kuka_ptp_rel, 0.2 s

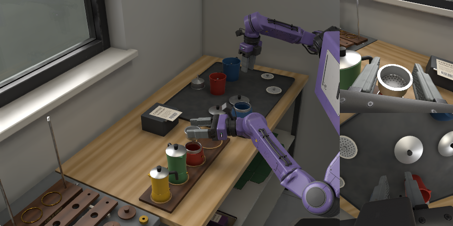R joints 144 118 50 130 -50 -141 -60, 336 -454 160, 7 -5 -100, 75 66 2, 32. L joints 32 23 120 109 -51 69 50, 587 6 152, 97 -18 -14, -18 -98 0, 59. Torso joints 695. Camera 592 1180 940, 5 -85 -52, -100 -3 -5

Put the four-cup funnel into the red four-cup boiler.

R: PTP_REL {A1 -4.88, A2 6.92, A3 5.61, A4 -3.00, A5 -4.52, A6 1.10, A7 -7.15}
L: PTP_REL {A1 -0.03, A2 0.02, A3 0.05, A4 0.05, A5 0.14, A6 -0.04, A7 0.14}
L: GRIP(49.5)
